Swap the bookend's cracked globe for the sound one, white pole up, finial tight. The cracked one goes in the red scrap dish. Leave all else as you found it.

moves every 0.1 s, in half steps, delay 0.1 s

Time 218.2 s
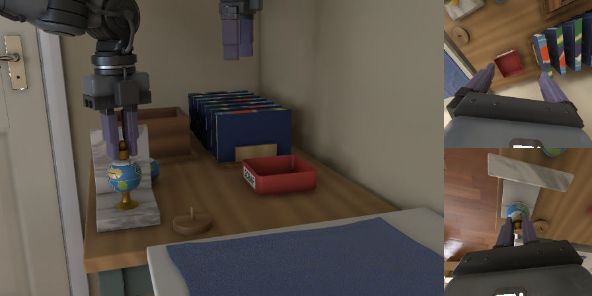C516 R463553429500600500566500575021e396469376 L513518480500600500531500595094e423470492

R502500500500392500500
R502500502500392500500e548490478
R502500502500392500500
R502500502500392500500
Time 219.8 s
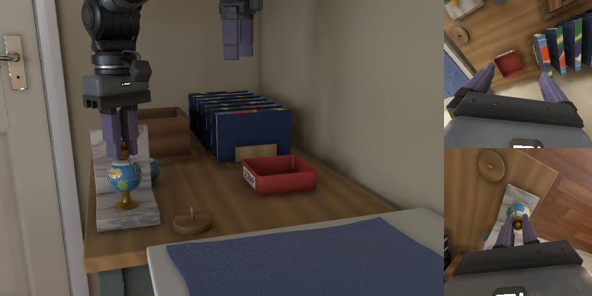C516 R463553428500600500440500420021e437450365 L513518480500600500531500595094e423470492

R502500502500392500500
R502500502500392500500
R502500502500392500500
R502500502500392500500
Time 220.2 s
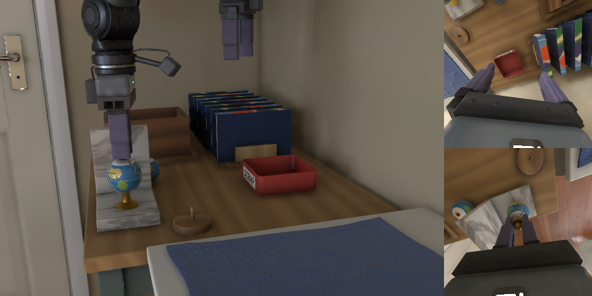C516 R463553429500600500520500402021e446442368 L513518480500600500531500595094e423470492

R502500500500400500510
R502500500500438500500
hold
hold
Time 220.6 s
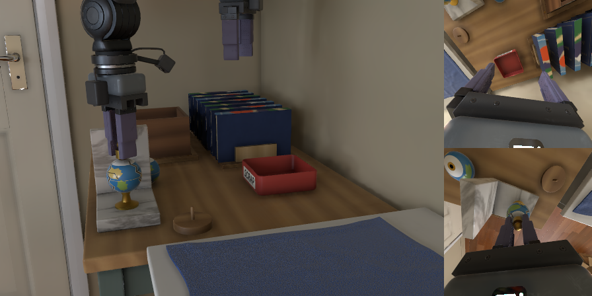C516 R463553429500600500571500430031e452436372 L513518480500600500531500595094e423470492

R500500500500508500500
R500500502500546500500
R500500500500588500500
R498500500500604500500
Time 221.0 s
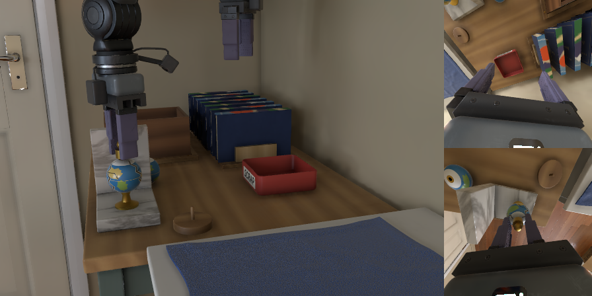C516 R463552429500600500551500414031e451437371 L513518480500600500531500595094e423470492

R498500500500608500500
R500500500500608500500
R500502500500606500500
R500502500500606500500
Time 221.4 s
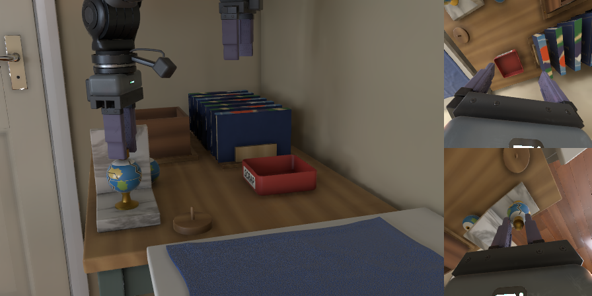C516 R463552429500600500461500408031e441447366 L513518480500600500531500595094e423470492

R500500500500608500500
R500500500500606500500
R500500500498606500500
R500500500500608500500
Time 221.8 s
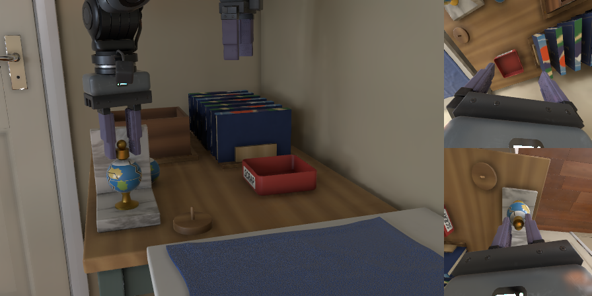C516 R463552428500600500410500457031e433453365 L513518480500600500531500595094e423470492

R500500502500608500500
R500502498500606500500
R500502500500606500500
R500500500498606500500
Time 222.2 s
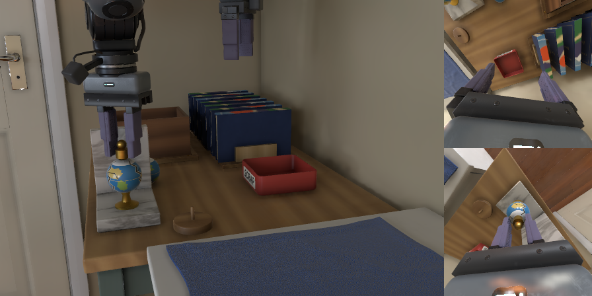C516 R463552429500600501408499538031e422460366 L513518480500600500531500595094e423470492

R500500502498606498500
R500500502500606498500
R500500500500606500500
R500500500500606500500e455512517
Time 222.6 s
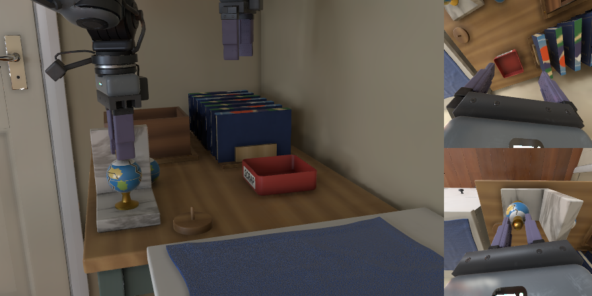C516 R463553428500600500466500594031e409466370 L513518480500600500531500595094e423470492

R500500500500606498500
R500500500500606498500
R500500502500606500500
R502500502498606500500
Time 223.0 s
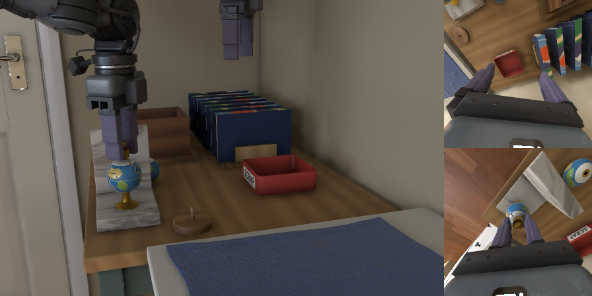C516 R463553428499600500556500583031e396469376 L513518480500600500531500595094e423469492

R502500502498606498500
R500500500500606498500
R500500500500606498500e480502521
R500498502498606500500
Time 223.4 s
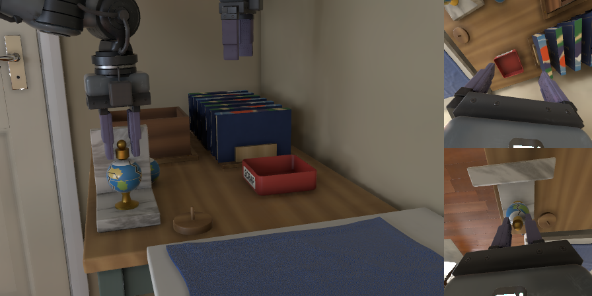C516 R463553429500600501597500524031e392469380 L513518480500600500531500595094e423469492

R500498500498606500500
R500500500500606500500
R500502500500606500500
R502500500498606498500e497494536
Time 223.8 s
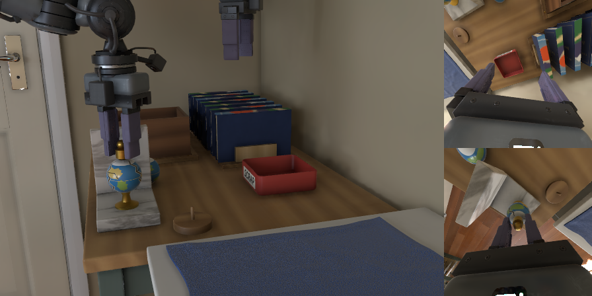C516 R463552429499600501583501445031e388469387 L513518480500600500531500595094e423470492

R500500500498598500500e500494528
R500500500498560500500
hold
R500500500500502500500
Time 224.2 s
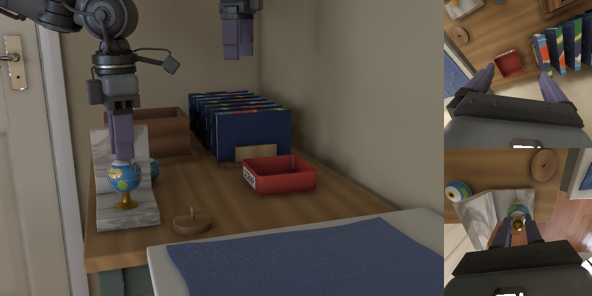C516 R463553429500600500539500408031e388467394 L513518480500600500531500595094e423469492

R500500498500500500469
hold
R500500502
hold
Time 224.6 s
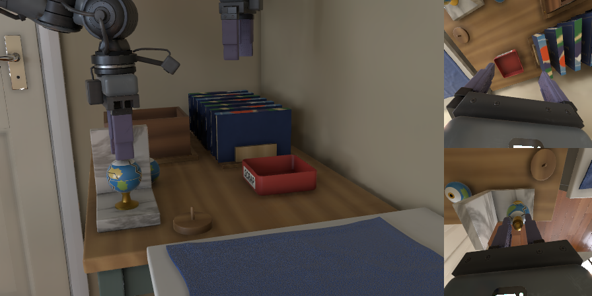C516 R463553429500600500539500408030e388467394 L513518480500600500531500595094e423470492

hold
hold
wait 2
R502500500500454500500
R502500500500406500500
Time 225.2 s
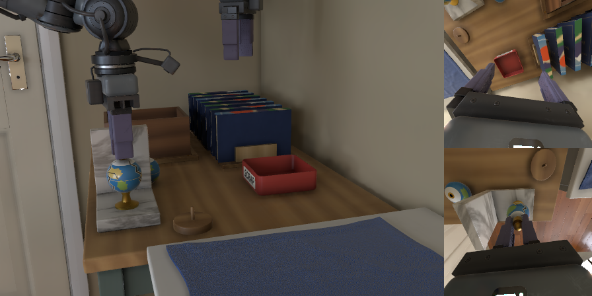C516 R463553429500600500539500408021e388467394 L513518480500600500531500595094e423470492

R502500500500392500500
R502500500500392500500e509506455
R502500500500392500500
R502500500500392500500
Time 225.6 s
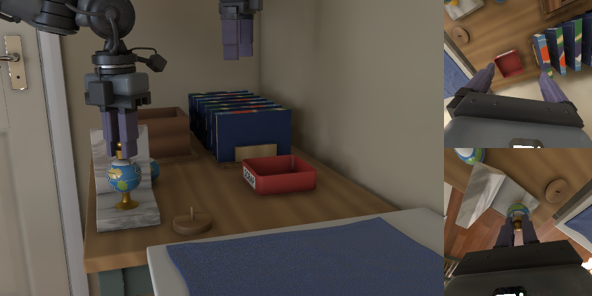C516 R463552429500600500596500471021e390469383 L513518480500600500531500595094e423470492

R502500500500392500500
R502500500500392500500
R502500500500392500500
R502500500500390500500e534496472
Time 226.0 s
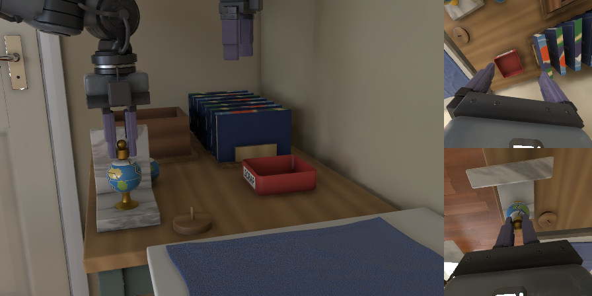C516 R463552429500600500591500541021e393469379 L513518480500600500531500595094e423470492

R502500500500390500500
R502500500500392500500
R502500502500392500500
R502500502500392500500e552488478
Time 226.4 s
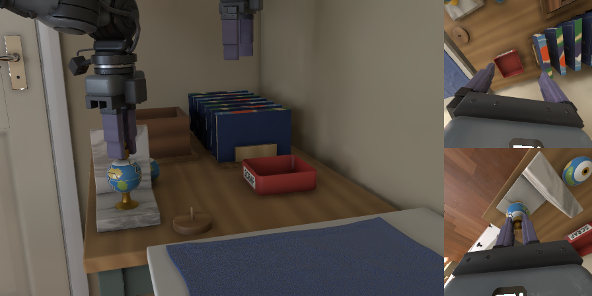C516 R463552429500600500530500595021e400468373 L513518480500600500531500595094e423470492

R502500502500392500500
R502500502500392500500
R502500502500392500500
R502500502500392500500
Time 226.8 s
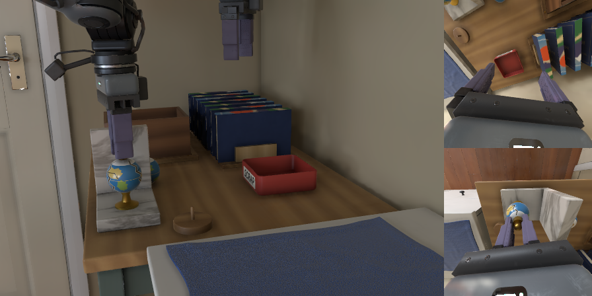C516 R463552428500600500441500581021e414464368 L513518480500600500531500595094e423470492

R502500502500390500500
R502500502500390500500e563466487
R502500502500392500500
R502500502500392500500
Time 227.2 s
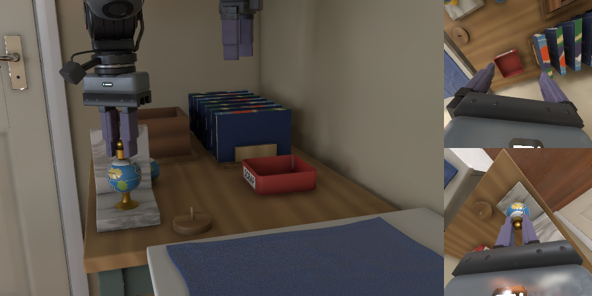C516 R463552428500600500401500510021e427457365 L513518480500600500531500595094e423470492

R502500502500392500500
R502500502500392500500
R502500502500392500500
R502500502500392500500
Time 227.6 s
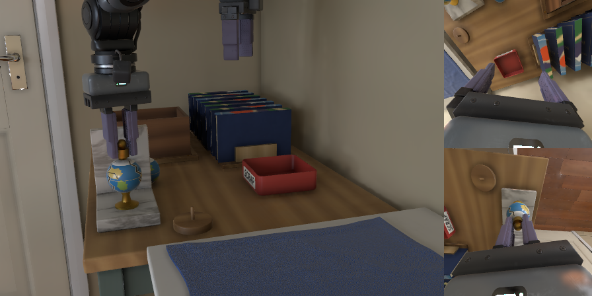C516 R463552428500600500419500442021e435452365 L513518480500600500531500595094e423470492

R502500502500392500500
R500500502500392500500
R500500502502392500500
R500500500502392500500
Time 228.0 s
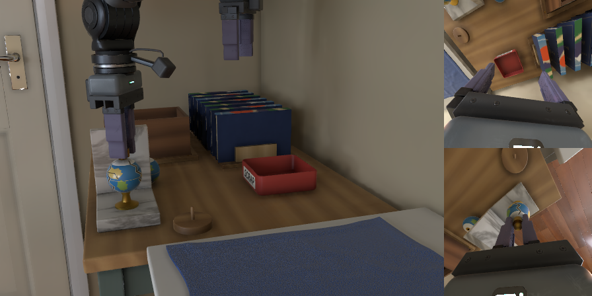C516 R463552429500600500489500401021e444444367 L513518480500600500531500595094e423470492

R500500500500394500500
R500498500500402500500
R502494500500438500500e514484507
R502492500
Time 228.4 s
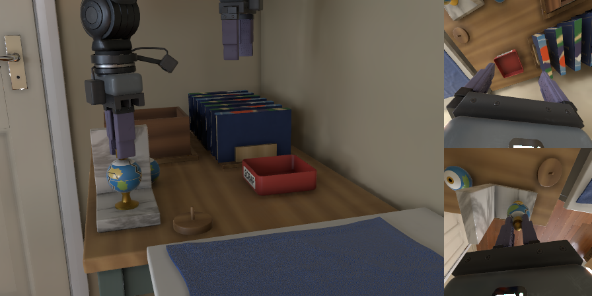C516 R463552429500600500564500423021e451436371 L513518480500600500531500595094e423470492

R500494500500498500500
hold
hold
hold
R500486500
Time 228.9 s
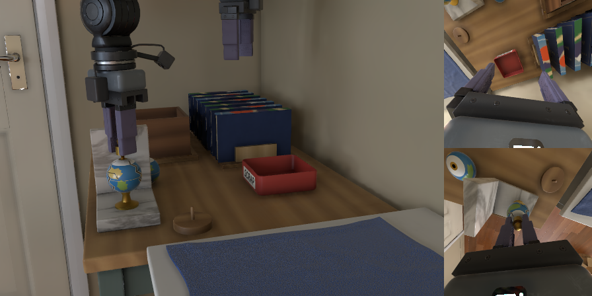C516 R463551429500600500571500430021e452436370 L513518480500600500531500595094e423470492

R502468500
R509450493
R517442483500504500500
R537454463500514500500
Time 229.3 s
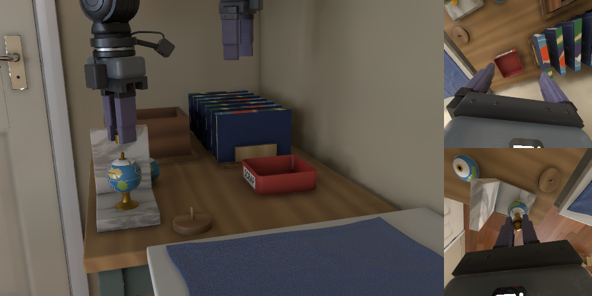C516 R464543428501600500571500429021e455431365 L513518480500600500531500595094e423470492

R554472444500524502500 L498502498
R563488435500526502500 L485506485
R565498433500526500500 L470512470500500500496
R565500433500526500500 L451522452
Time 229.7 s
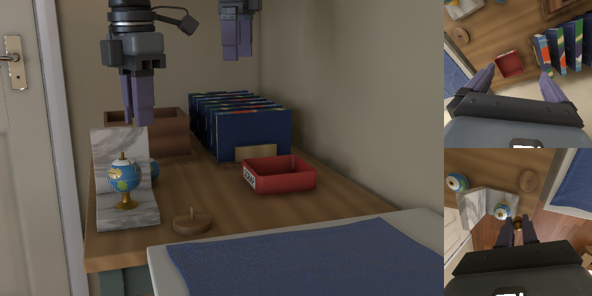C516 R474537417500600500559500420021e455427358 L512519478500600500531500595094e422470493

R567500431500526500500 L439526437500498500493
R567500431500526498500 L433528431
R565500433500526498500 L431530429500498500497
R565500437500524500500 L429532428
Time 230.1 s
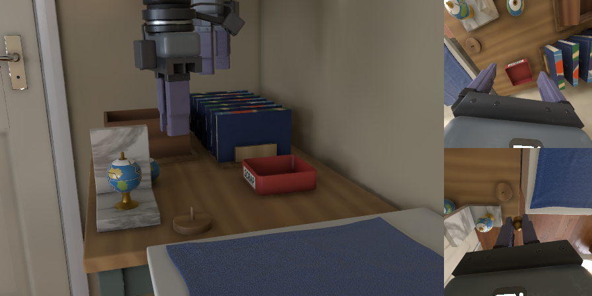C516 R489537402500600500542500409021e455425352 L499524466500600500530500595087e414469496

R561500440500522500500 L429532428498498500500
R548500453500518500500 L429530428
R532498468498512500500 L429530426500498502495
R517498485498506498500 L429530428
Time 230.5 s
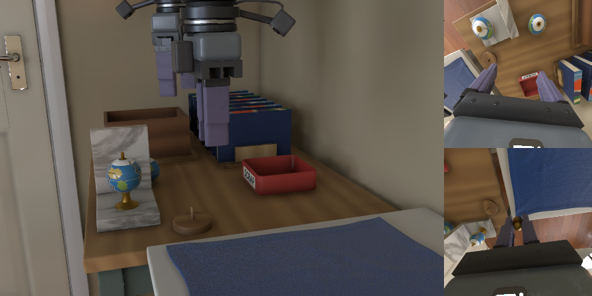C516 R503538388500600500525500403021e456424352 L481532447500600500529500596079e411468503

L431532429498500500497
L435542433498498500500
L444550446
L467550465
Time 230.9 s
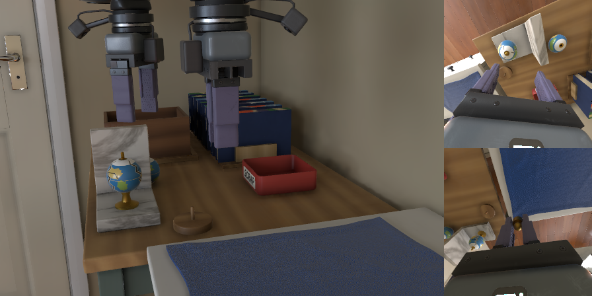C516 R504537387501600500523500403021e456424352 L466541432500600501527499596076e413468503

L485544483
L494526494
hold
hold
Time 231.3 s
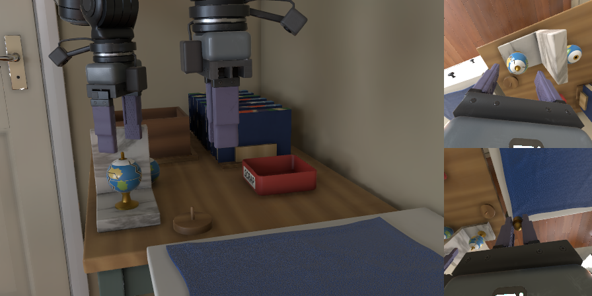C516 R504537387501600500523500403021e456424352 L463548429500600500527500596076e413469500

hold
L502520500
L502540500
L500554500
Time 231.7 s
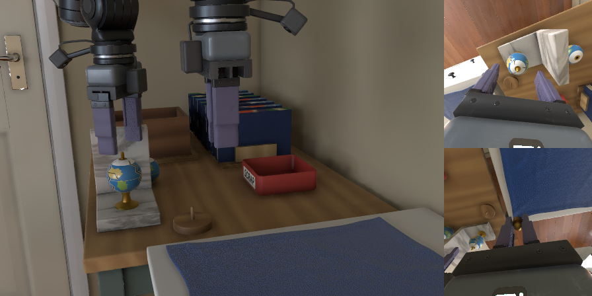C516 R504537387501600500523500403021e456424352 L463550429500600500527500596076e413469499

L500558500
L500546500
L500528500
L500518500
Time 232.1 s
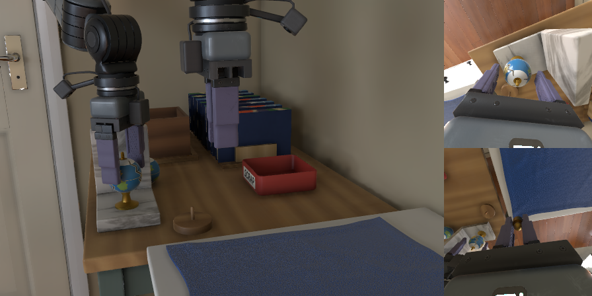C516 R504537387501600500523500403021e456424352 L463562429500600500527500596076e414469494

L500510500
L500504500
hold
L500500500500500500470
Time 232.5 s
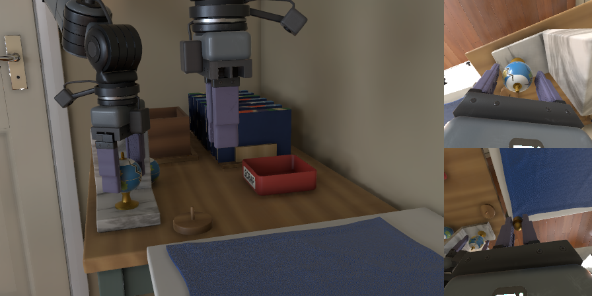C516 R504537387501600500523500403021e456424352 L463564429500600500527500596076e414469493

hold
hold
hold
hold
R500500500
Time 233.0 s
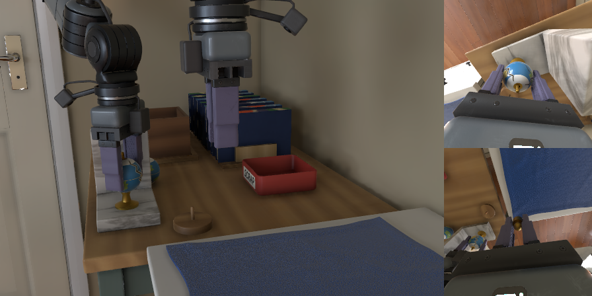C516 R504537387501600500523500403021e455424352 L463564429500600500527500596056e414469493

hold
hold
L500484500
L500466500
L500450502
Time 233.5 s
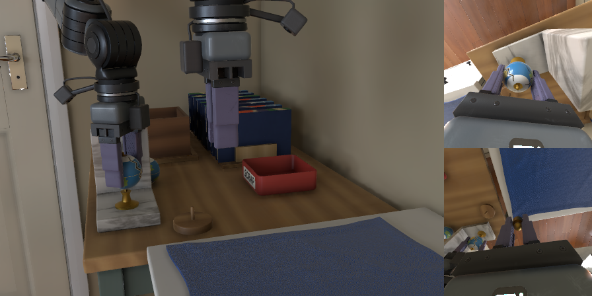C516 R504537387501600500523500403021e455424352 L463561429500600500527500596056e413469495

L500438502
L502430500
L506428502498498498500
L525432512497492490500
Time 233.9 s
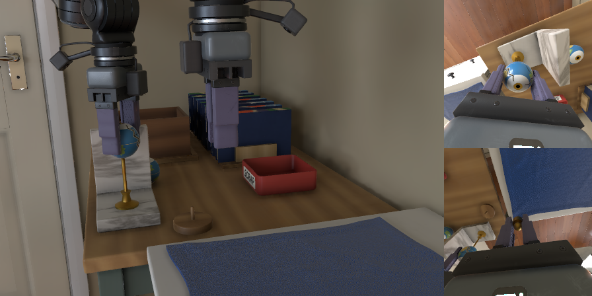C516 R504537387501600500523500403021e455424352 L463546429501600499527501596056e413469501

L550442526495488486500
L573466538493488483500
L585490545493490485500
L593498549495490486500
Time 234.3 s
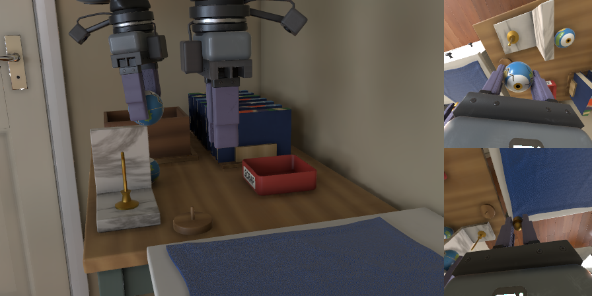C516 R504537387501600500523500403021e455424352 L475537435511599496519502598056e414468507

L593498549495490484500
L593498549495490484500
L591500549493488485500
L593500549493488485500
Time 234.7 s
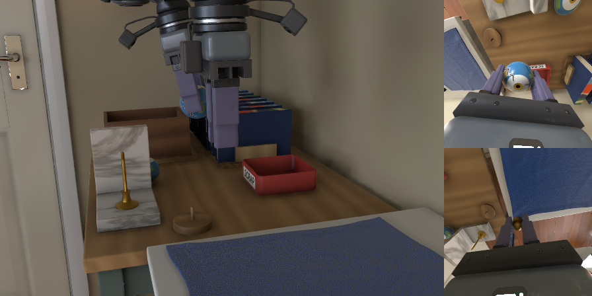C516 R504537387501600500523500403021e455424352 L496537446523597493512505599056e413468505

L593500549495490486500
L593500549495490484500
L589508549493488483500
L583530546495490486500
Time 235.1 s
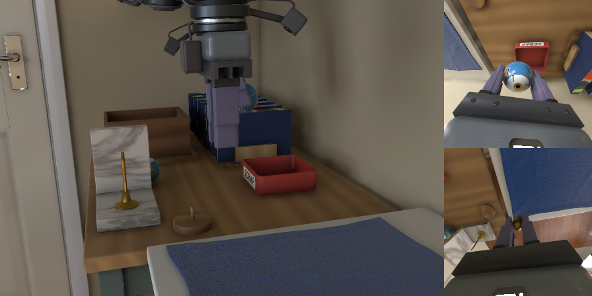C516 R504537387501600500523500403021e455424352 L519538459536593490503509600056e418469499

L571550537497492488500
L552568528
L533578519
L517568511
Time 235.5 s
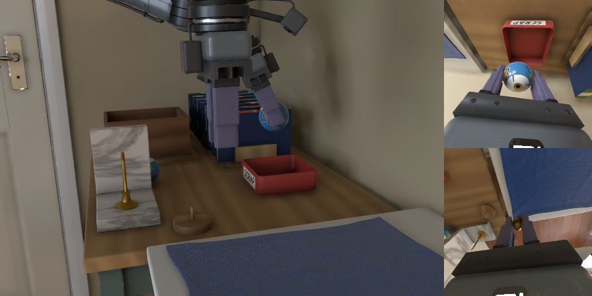C516 R504537387501600500523500403021e455424352 L531550465541591490500511599056e426469497

L508548505
L500526502500500500500
hold
hold
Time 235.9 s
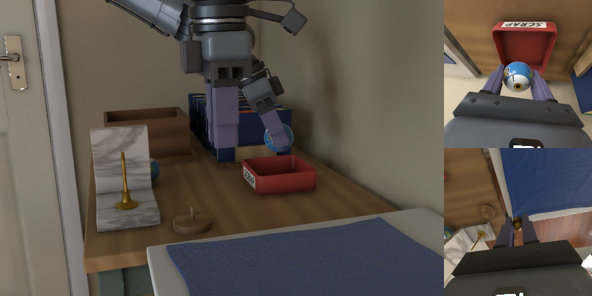C516 R504537387501600500523500403021e455424352 L532559466541591490500511599056e432469495

L500500500
L500504500
L500522500
L500540498
L500552498
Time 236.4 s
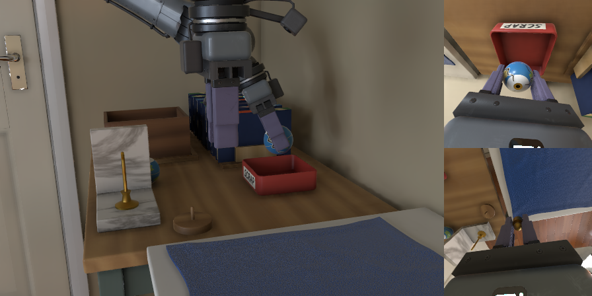C516 R504537387501600500523500403021e455424352 L532563466541591490500511599056e435469494

L500556500
L500542500
L500524500
L500514500
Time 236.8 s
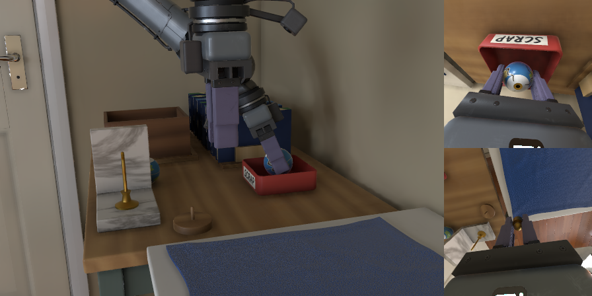C516 R504537387501600500523500403021e455424352 L533573466541591490500511599056e441468491

L500510500500500500512
hold
hold
hold
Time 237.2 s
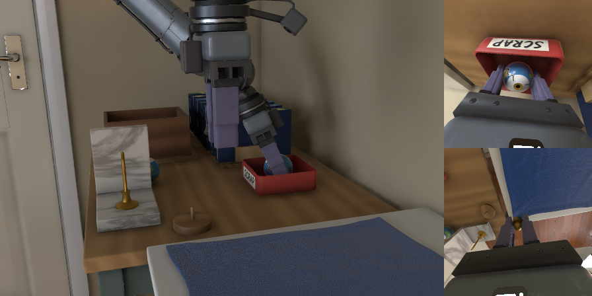C516 R504537387501600500523500403021e455424352 L533575466541591490500511599056e443467490

hold
hold
hold
hold
